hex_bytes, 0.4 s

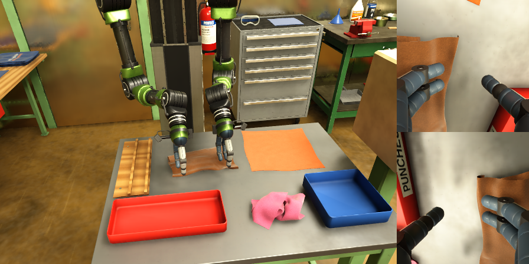R -82 657 798, 4 96 -29, -19 29 94, 48, tips 0 -33 145, 12 32 146, -12 32 146. L 74 658 834, 4 96 -29, 21 -29 -93, 47, tips 0 33 145, 12 -32 147, -12 -31 147. Base. Camera 1560, -2 54 84, 100 4 0

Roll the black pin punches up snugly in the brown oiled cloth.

8069F27496E07E37E77F98007AC8008008548008008538008375CB73291D8297CF83D80084E8008007B48008007AC800800800800
